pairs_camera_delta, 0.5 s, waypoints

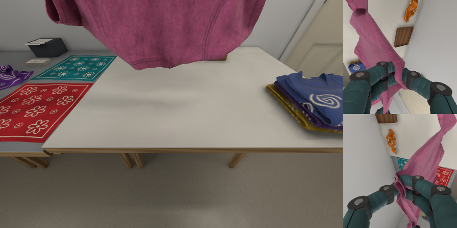R 113 -383 -6, -44 11 89, -14 97 -19, 0, tips 0 -5 143, 12 7 145, -12 8 145. L -166 -390 -8, 44 10 89, -14 -97 18, 0, tips 0 6 143, 12 -7 146, -12 -7 145. Base. Head 0 45. Camera 1049, 0 -71 -71

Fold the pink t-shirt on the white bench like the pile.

R: position x=+4 y=+21 z=-30 rotation rx=-1.7 ry=-0.6 rz=-0.5 thumb thumb_x=+0 thumb_y=+10 thumb_z=-5 index index_x=+0 index_y=-9 index_z=-4 middle middle_x=+0 middle_y=-9 middle_z=-4 | L: position x=+2 y=+21 z=-30 rotation rx=-1.8 ry=+0.3 rz=+0.2 thumb thumb_x=+0 thumb_y=-11 thumb_z=-6 index index_x=+0 index_y=+10 index_z=-4 middle middle_x=+0 middle_y=+8 middle_z=-4 | base forward=+0 left=+0 turn_left=+0.0 | head pan=+0.0 tilt=-0.1
